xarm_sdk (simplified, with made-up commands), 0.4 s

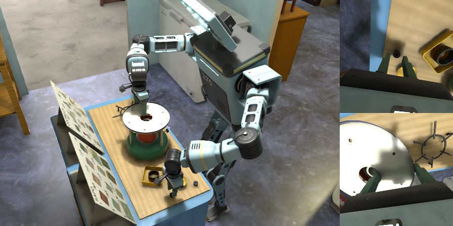R 484 -75 218, 0 0 -100, 2 -100 0, 90. L 513 353 57, 0 0 -100, 1 -100 0, 33. Base. Camera 937 1118 1247, -36 -68 -64, -89 45 2
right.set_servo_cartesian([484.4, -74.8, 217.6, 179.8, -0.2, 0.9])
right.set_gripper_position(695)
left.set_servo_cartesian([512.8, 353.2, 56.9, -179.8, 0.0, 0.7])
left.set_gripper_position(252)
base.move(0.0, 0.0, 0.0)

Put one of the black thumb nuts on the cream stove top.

right.set_servo_cartesian([484.1, -73.9, 209.5, 180.2, -0.2, 0.9])
right.set_gripper_position(628)
left.set_servo_cartesian([512.6, 351.9, 42.2, -179.8, 0.0, 0.7])
